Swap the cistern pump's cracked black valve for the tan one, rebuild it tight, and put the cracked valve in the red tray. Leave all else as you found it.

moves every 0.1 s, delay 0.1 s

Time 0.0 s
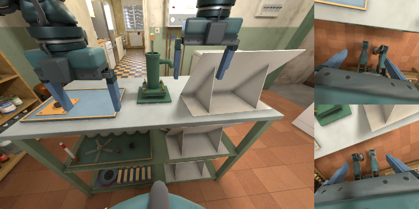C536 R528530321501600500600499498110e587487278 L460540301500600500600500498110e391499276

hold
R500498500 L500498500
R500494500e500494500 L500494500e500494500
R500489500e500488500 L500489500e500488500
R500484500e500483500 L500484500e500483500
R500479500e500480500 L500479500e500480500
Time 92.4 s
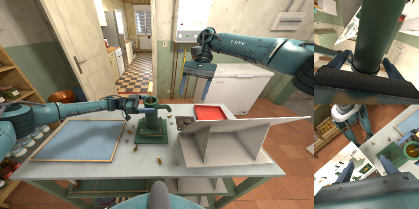C536 R533555338478585453408499540074e585518300 L494578359600500501499500600104e400551301

R497497484501467501496e483482499 L460504501499497502493
R496507487501466501500e481482499 L466507503497490507500
R495510488502466502497e483485499 L475512506494482512486
R494511489502465502500e484488498 L482516508492477516500
R494512489502465502497e484487498 L485518509491474518492
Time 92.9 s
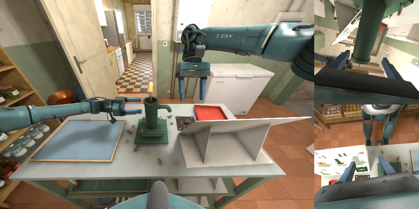C536 R532556329507586450402496479067e577509300 L478582361597513520479505598094e388548292

R494512490502465502500e488490498 L485518509491472518500
R494512490502466502496e491493498 L484518508491472518492
R494512491502466502500e493494498 L484518508490472518500
R494512492502466502497e495496499 L484518507490473518493
R493512492502466502500e497498499 L485518506487473515500
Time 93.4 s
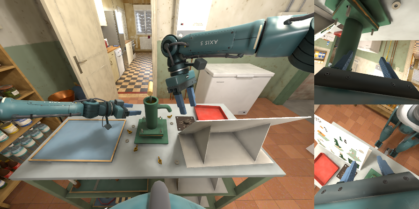C536 R528562324532588466435495424057e571504299 L469592365566548558432505573074e384533287

R492512491502465502497e498499500 L486517506484472511492e532463518
R492512492501466502500e499499500 L487517505481472508500e532474518
R491512492501466502496 L489517503480472506493e529486517
R490512492502466503500 L490517503479472505500e524498516
R490511492502466503497 L491516502479473505493e518510516
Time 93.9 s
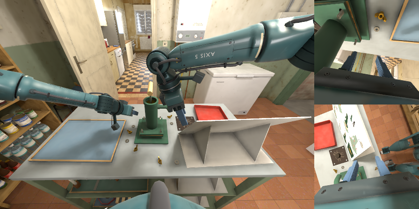C536 R524569320542590495496496400050e570503298 L462601368523576561404508527056e399517296

R490513492501466502500 L491515500480473504500e515519516
R490516492501466502497 L491515499480472504495e514526516
R493524493501466502500 L493515499480473501500e516525515
R497534494500466502496 L496514499481473497497
R502546495499466502500 L499513499483473493500
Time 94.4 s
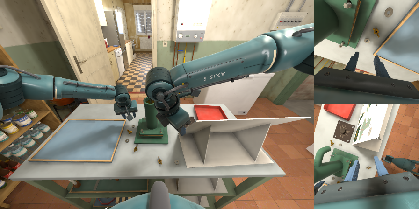C536 R519579316533592522557499418040e572505299 L458609368495595532404504474041e408527304

R504554496498466501497 L502512499484473489497
R505559495498466501500 L503512500485472486500
R506558495498466501496e514529506 L504511500486472486497
R506559494498465501500e514530505 L504511500486472486500
R506558494498467501500e513531504 L505511501486473486500
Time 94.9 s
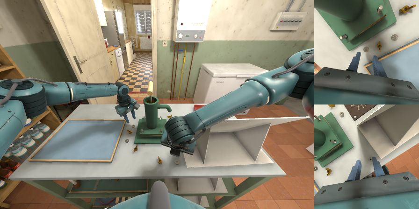C536 R521609313512593534595499470033e579520303 L459615368509600503432508427035e413537307

R504541495499476501500e509523502 L505511502485473486500
R502517498e505510500 L505510502485473486500
Re502500500 L503506501490481491500
L501503500496492496497
R500499501500500500500
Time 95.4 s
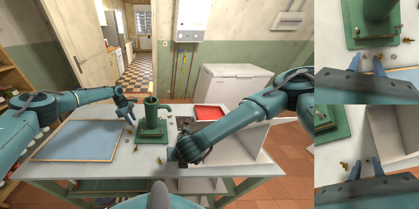C536 R522623311501594534600500497033e583530304 L461620368532594489470500405034e415548308

hold
R500500500
hold
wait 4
L500502501
L500504501
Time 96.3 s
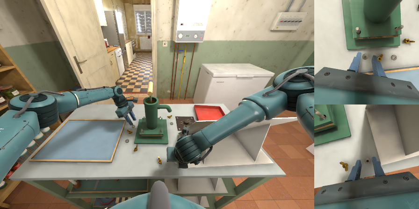C536 R522623311501594534600500497033e583530304 L461621368533594490470500405032e414548308

L500505500
hold
hold
hold
R500510501 L499510501
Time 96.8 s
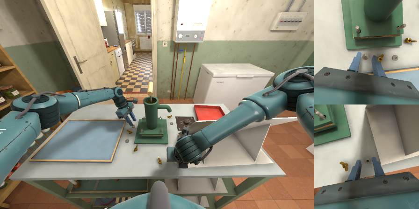C536 R522623311501594534600500497033e583530304 L461622369533594489470500405032e415549308

R501519502 L499519501
R501519502 L500519500
R500513502 L500513500
R499509500 L500508499
R500506500e502509500 L500506499
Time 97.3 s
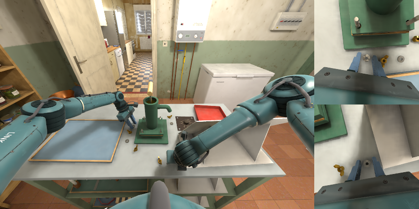C536 R522631312501594534600500497032e582535306 L461630369533594489470500405032e417554308

R500506500e505511499 L500504501
Re502507500 L500503501e501499500
hold
hold
R500503499 L500501501
